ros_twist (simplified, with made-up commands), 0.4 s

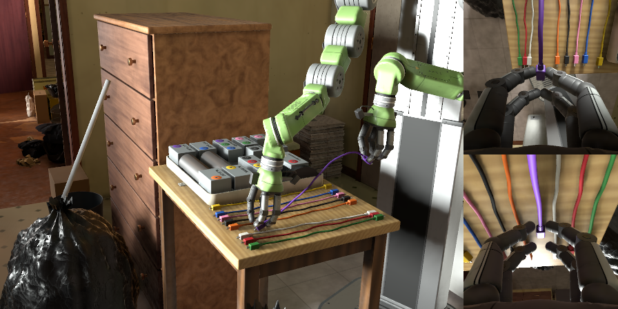R 623 -111 30, 16 -7 -98, 41 91 0, 14, tips 18 -15 147, 18 15 147, -18 15 147, -18 -15 146. L 297 27 170, 13 -6 -99, -39 -92 0, 9, tips 18 12 146, 18 -13 146, -18 -7 144, -18 6 144. Base. Camera 1580 726 636, -67 -67 -31, -71 71 0

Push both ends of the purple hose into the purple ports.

right_twist: {linear: {x: 0.000, y: 0.000, z: 0.000}, angular: {x: 0.00, y: 0.00, z: 0.00}}
right_gripper: {position: 0.000}
right_thumb: {thumb_x: 0.000, thumb_y: 0.020, thumb_z: 0.001}
right_index: {index_x: 0.000, index_y: -0.018, index_z: 0.000}
right_middle: {middle_x: 0.000, middle_y: -0.018, middle_z: 0.000}
right_ring: {ring_x: 0.000, ring_y: 0.016, ring_z: -0.001}
left_twist: {linear: {x: 0.000, y: 0.000, z: 0.000}, angular: {x: 0.00, y: 0.00, z: 0.00}}
left_gripper: {position: 0.000}
left_thumb: {thumb_x: 0.000, thumb_y: 0.000, thumb_z: 0.000}
left_index: {index_x: 0.000, index_y: 0.000, index_z: 0.000}
left_middle: {middle_x: 0.000, middle_y: 0.000, middle_z: 0.000}
left_ring: {ring_x: 0.000, ring_y: 0.000, ring_z: 0.000}
cmd_vel: {linear: {x: 0.000, y: 0.000}, angular: {z: 0.000}}
